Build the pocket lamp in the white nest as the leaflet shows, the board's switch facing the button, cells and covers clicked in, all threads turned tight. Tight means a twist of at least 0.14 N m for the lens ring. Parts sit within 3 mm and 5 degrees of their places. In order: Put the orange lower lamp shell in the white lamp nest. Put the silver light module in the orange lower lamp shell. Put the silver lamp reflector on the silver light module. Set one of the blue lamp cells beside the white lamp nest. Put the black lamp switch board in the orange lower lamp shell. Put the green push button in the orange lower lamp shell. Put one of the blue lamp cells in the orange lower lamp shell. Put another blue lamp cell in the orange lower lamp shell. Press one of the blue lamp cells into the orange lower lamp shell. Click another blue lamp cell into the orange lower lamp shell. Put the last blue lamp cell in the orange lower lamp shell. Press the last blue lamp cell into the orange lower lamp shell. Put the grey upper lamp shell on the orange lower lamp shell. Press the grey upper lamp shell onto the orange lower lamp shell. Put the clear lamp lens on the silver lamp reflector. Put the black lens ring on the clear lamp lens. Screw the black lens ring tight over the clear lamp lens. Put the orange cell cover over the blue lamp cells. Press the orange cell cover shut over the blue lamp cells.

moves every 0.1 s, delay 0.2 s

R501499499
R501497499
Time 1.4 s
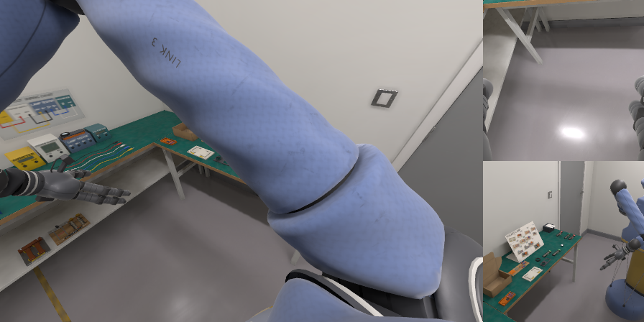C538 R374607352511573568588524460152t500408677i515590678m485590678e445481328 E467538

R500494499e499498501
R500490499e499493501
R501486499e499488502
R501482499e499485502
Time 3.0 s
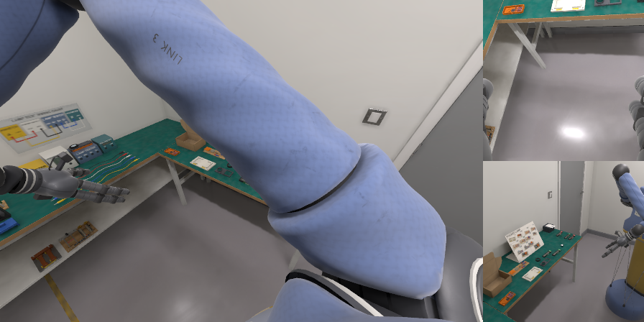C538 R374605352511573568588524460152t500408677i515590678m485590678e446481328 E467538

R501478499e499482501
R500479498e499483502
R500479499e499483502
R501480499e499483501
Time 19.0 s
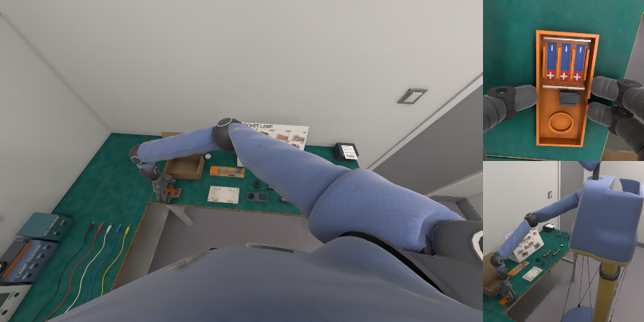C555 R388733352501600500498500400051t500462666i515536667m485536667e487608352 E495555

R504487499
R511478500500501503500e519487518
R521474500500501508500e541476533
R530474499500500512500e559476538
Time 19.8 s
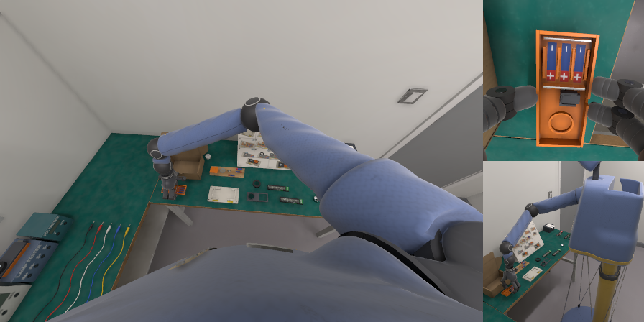C555 R400721352482598501497501400051t500462665i515536666m485536666e511598367 E495555

R531490498501501516500
R536491498501500515500e581511501
R540493497502501515500e583512495
R546496498502501511500e577508492
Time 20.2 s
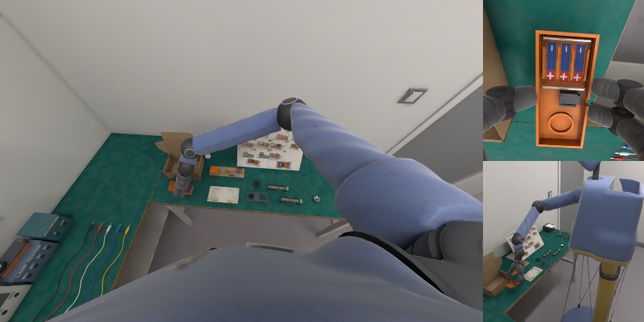C555 R411716351462592503496501400051t500462665i515536665m485536665e544602373 E495555

R553498497502501505500e566500492
R555500497501502495500
R554502497500502485500
R552506497498501476500e481470514
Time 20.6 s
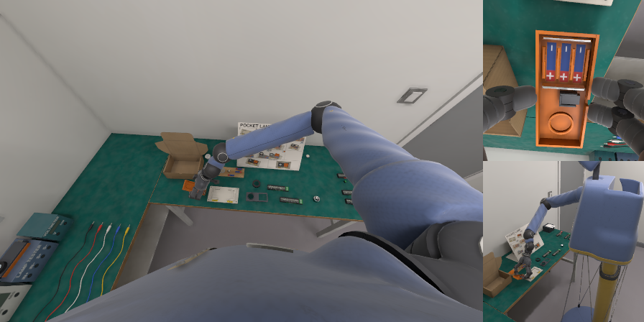C555 R434714350450586506494504400051t500462665i515536665m485536665e576604371 E495555

R550509497496501470500e459467518
R546510499495501472500e455475513
R540511499496501477500
R532512500497501484500
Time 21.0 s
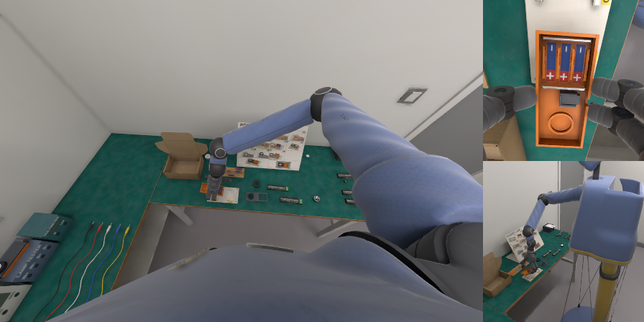C555 R458717349481598504493503400051t500462665i515536665m485536665e572593375 E495555

R523513499498500491500
R512509499
hold
hold
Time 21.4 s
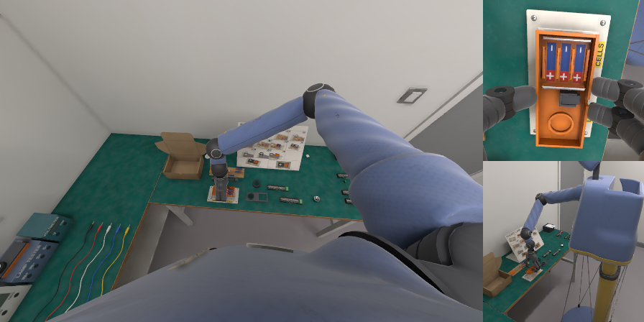C555 R472723349499600500493500400051t500462665i515536665m485536665e566591376 E495555

hold
hold
R499499499
hold
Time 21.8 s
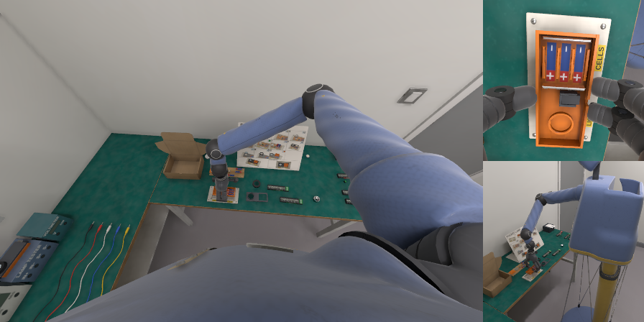C555 R472723349500600500493500400051t500462665i515536665m485536665e565591376 E495555

R498500498
hold
R499499499
hold
R498501499
